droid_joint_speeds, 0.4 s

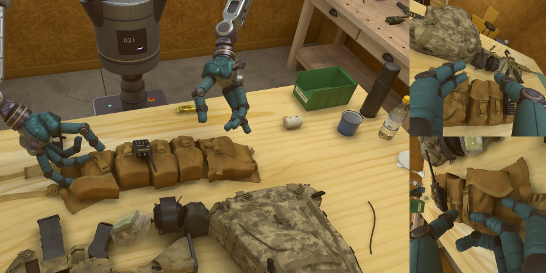R joints 27 65 1 58 36 56 37, 903 -302 68, 31 68 -67, 17 -73 -66, 34, tips 0 -70 232, 37 78 235, 0 -8 219, -37 -34 165. L joints 39 56 43 98 9 -16 51, 975 162 219, 81 -34 -47, -9 -87 48, 77, tips 0 62 232, 37 -44 235, 0 -43 235, -37 -164 207. Torso joints 222. Camera 1791 -217 1036, -65 27 -71, 31 95 7

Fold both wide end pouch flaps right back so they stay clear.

[-0.03, 0.03, 0.00, -0.05, 0.00, 0.00, 0.04, 0.81, 0.000, 0.000, 0.000, 0.000, 0.000, 0.000, 0.000, 0.012, 0.011, 0.000, 0.000, 0.000, -0.03, 0.19, 0.02, -0.08, -0.08, -0.14, -0.01, 0.73, 0.000, -0.033, 0.000, 0.000, 0.001, 0.000, 0.000, 0.003, 0.000, 0.000, 0.000, 0.000, 0.000]
